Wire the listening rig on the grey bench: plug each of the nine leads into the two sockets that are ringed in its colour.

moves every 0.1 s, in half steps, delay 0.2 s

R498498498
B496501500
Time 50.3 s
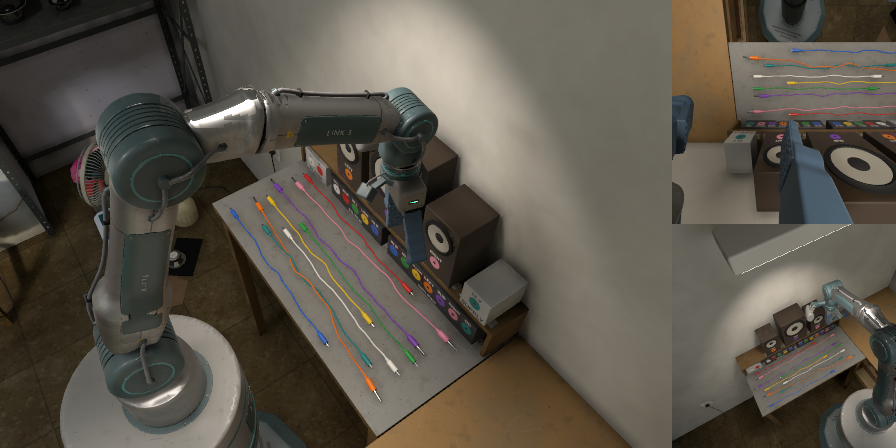C551 R520700408500600500471500596090e439609366

B485502500
B472505500
B459507500
B449509500
B442509500
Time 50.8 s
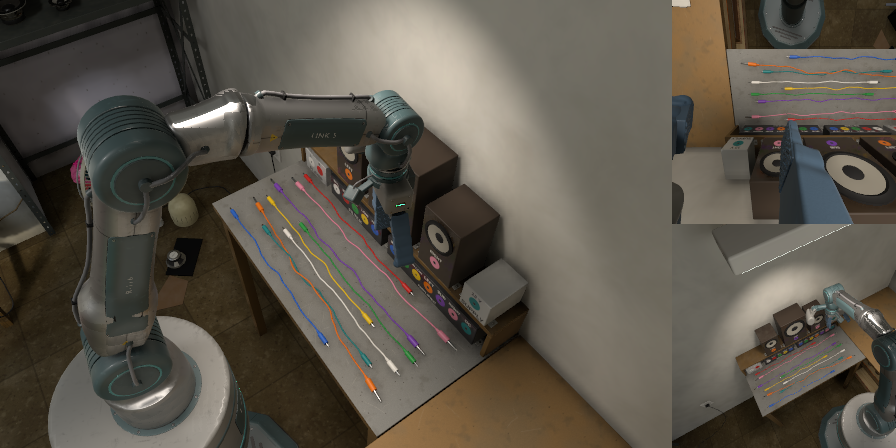C551 R512700407500600500471500596090e432609365

B440510500
B442510500
B448509500
B457507500
B468505500
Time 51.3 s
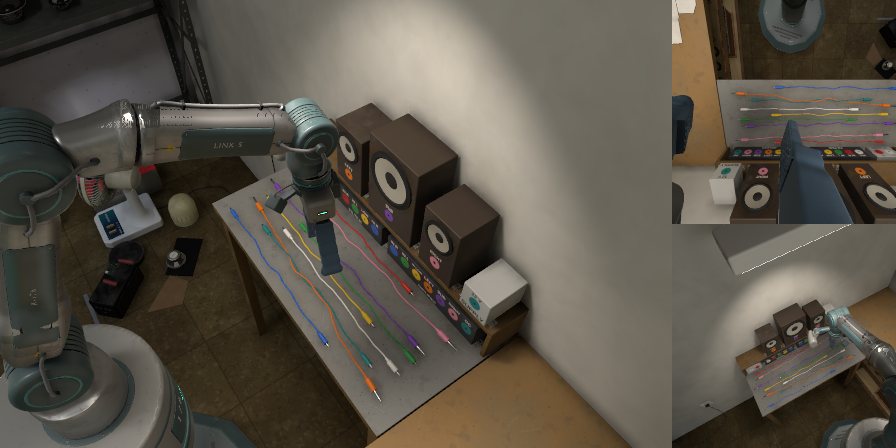C551 R483700403500600500471500596090e402609362

B481503500
hold
hold
hold
hold
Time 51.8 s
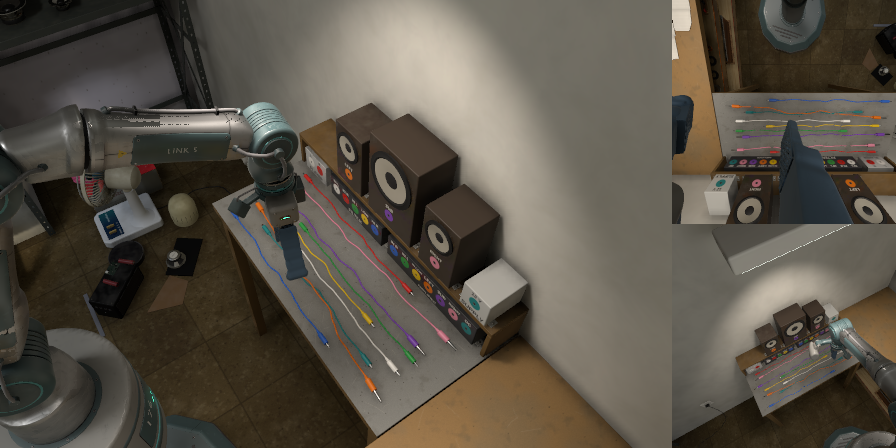C551 R469700401500600500471500596090e388609360

hold
R496500498
R500508498e506512502
R500520498e504524502
R498530500e504536502
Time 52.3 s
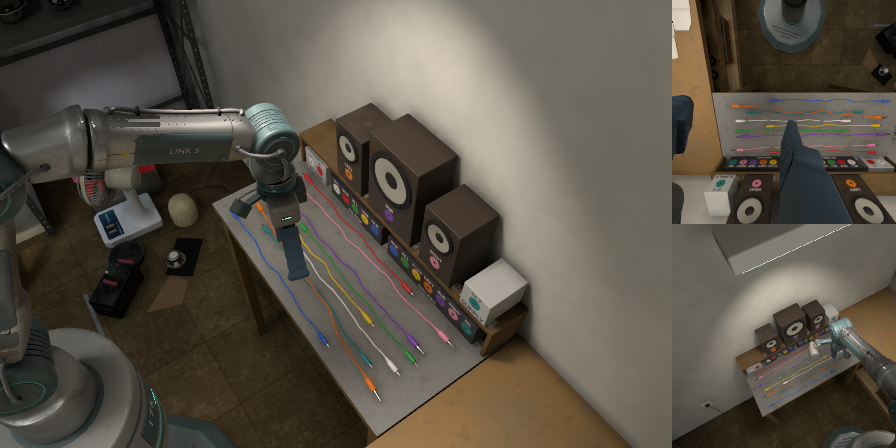C551 R469701401500600500471500596090e388609360

R498540500e504542502
R498548498e506544502
R498548498e506544502
R498540498e504542502
R498538498e504542502
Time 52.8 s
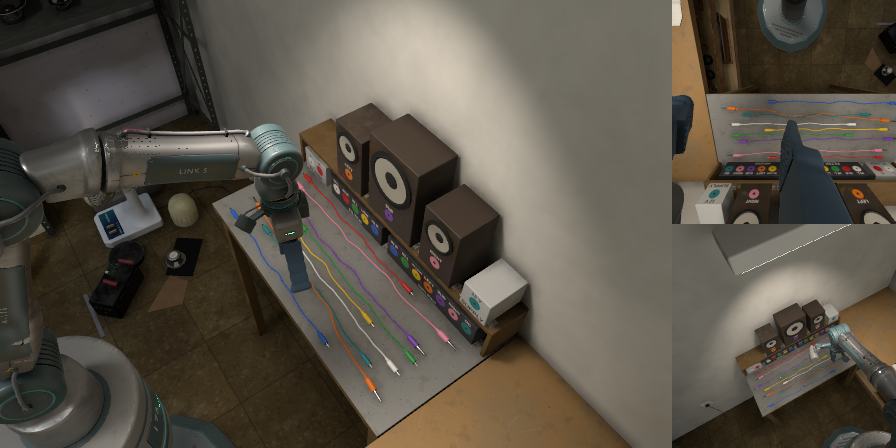C551 R469712401500600500471500596090e388618360

R498538498e504542502
R498536498e504542502
R498536500e502542502
R498538500e504542502
R498540498e504542502
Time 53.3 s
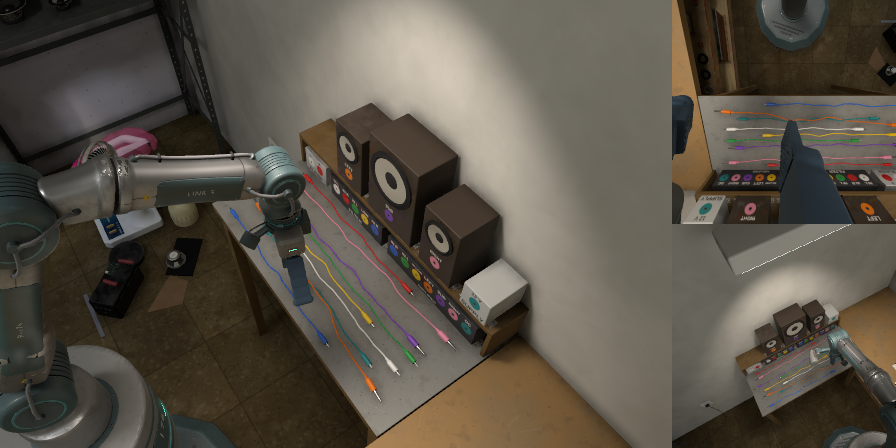C551 R469723401500600500471500596090e388629360

R498538498e504542502
R498536498e502542502
R498538500e502542502
R498538498e504542502
R498536498e504542502
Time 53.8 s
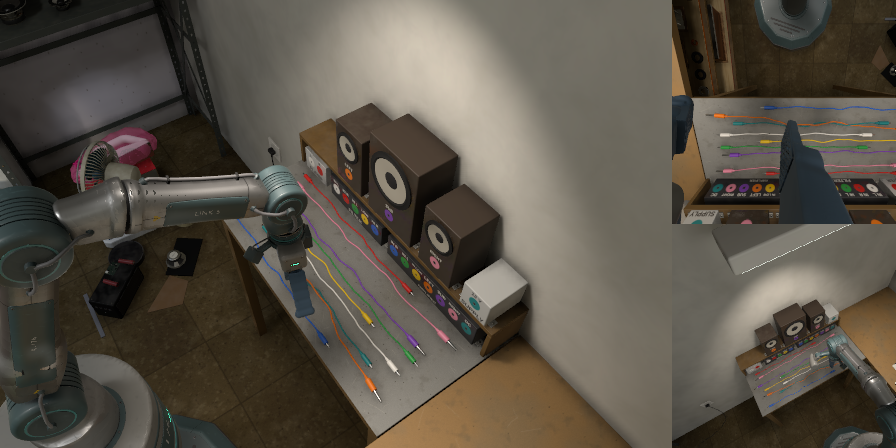C551 R469734401500600500471500596090e388640360

R498536498e502542502
R498532500e502542500
R498522500e500538500
R498510498e502522500
hold
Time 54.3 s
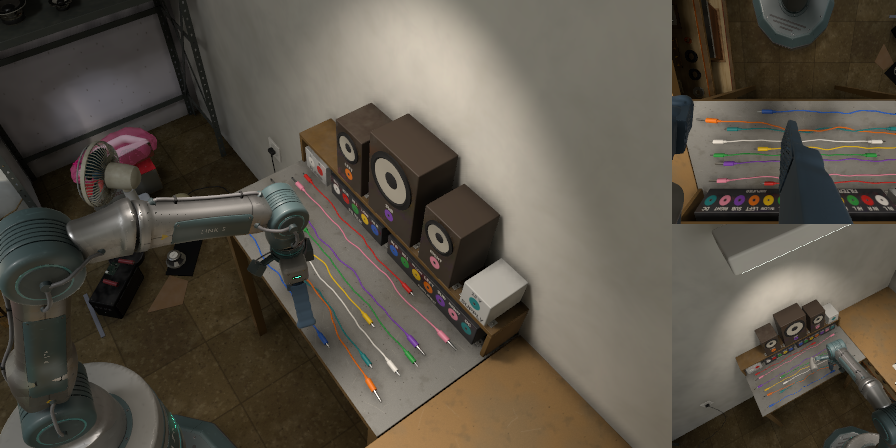C551 R469745401500600500471500596090e388651360

hold
hold
hold
hold
R500500496502504498500
R502502492504512496500
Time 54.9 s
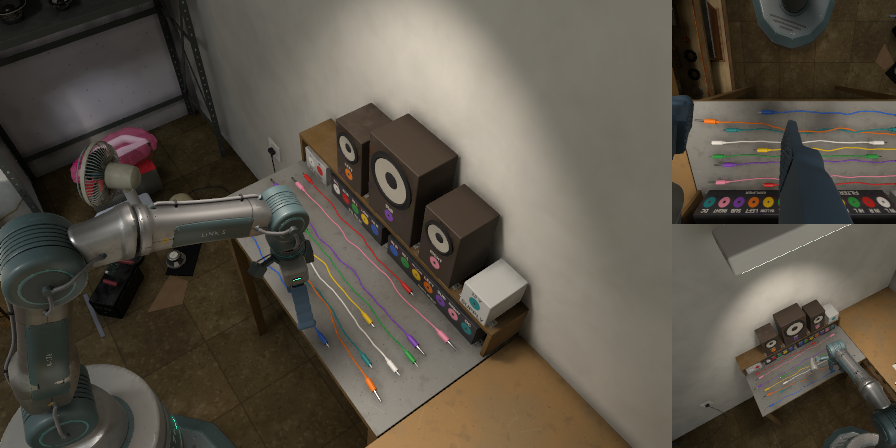C551 R469745401500600500471500596090e388654360

R508502490508524494500
R512504490514536490500
R516504492518546486500
R516504492522550484500
R518504492522552486500
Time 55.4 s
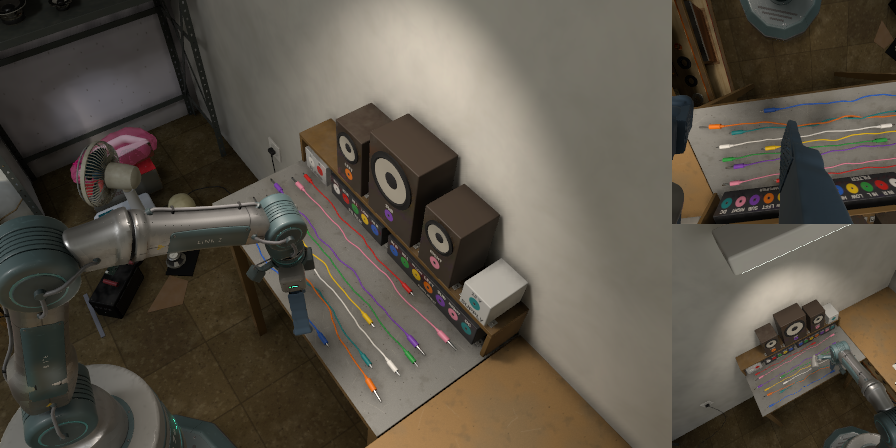C551 R471747400505600506488495599090e386653357

R520504492524552488500
R520504494524552488500
R520502492524552488500
R520502492524552488500
R522504492526552490500
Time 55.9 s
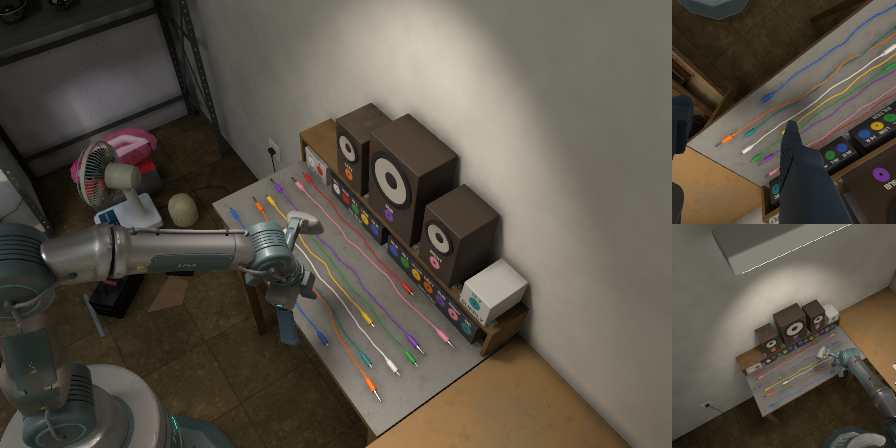C551 R477748398523595520534473590090e380651353

R522504492528550492500
R520504490528550492460
R520504490528550492460
R522504490528550492460
R524504488528550492472
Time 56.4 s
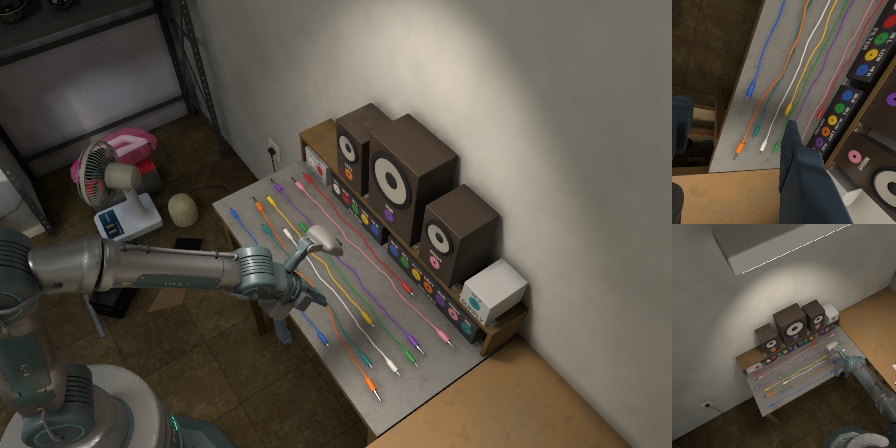C551 R483750396542587528567450554087e376650350

R524504488530548493500
R524504488532548493500
R526506488532548493500
R528508488532546493500
R528508486534546493500
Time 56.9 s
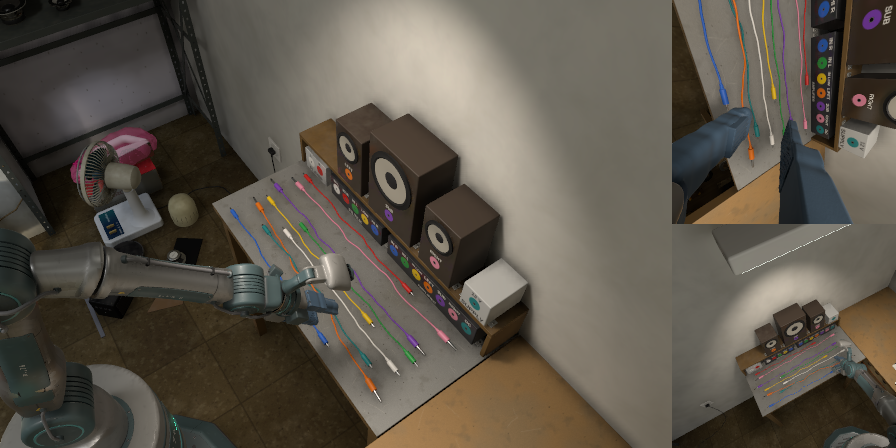C551 R490752393560575527578437502038e376650350

R528508486536544493500
R528508486538542491500
R528508488540542491500
R526508490542540491500
R526508490542540489500
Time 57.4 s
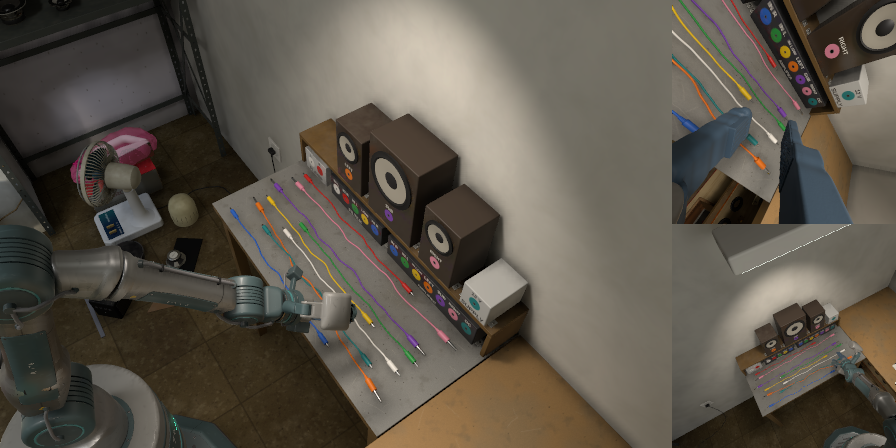C551 R498754390575562521563441450038e382651353

R526508492542538487500
R526510492542538487500
R526512490542536487500
R526514492538532487500
R524518496534528487500
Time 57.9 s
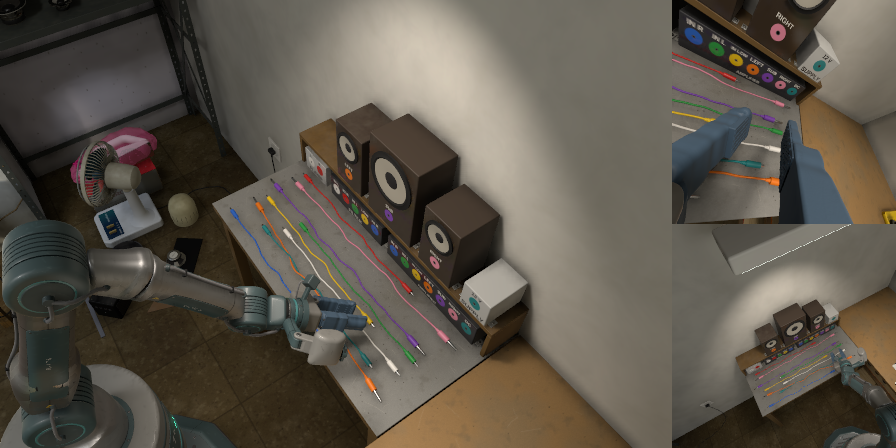C551 R506757388587547513532465412038e392655357

R522520500520518492500
R518520502508508498500
R510510502
hold
hold
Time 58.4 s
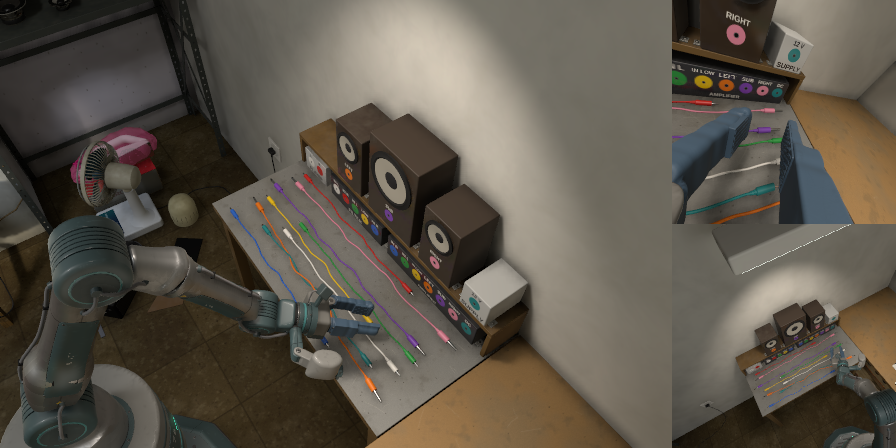C551 R513762388593537504510486401038e403661364

hold
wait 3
R496496498
hold
hold
hold
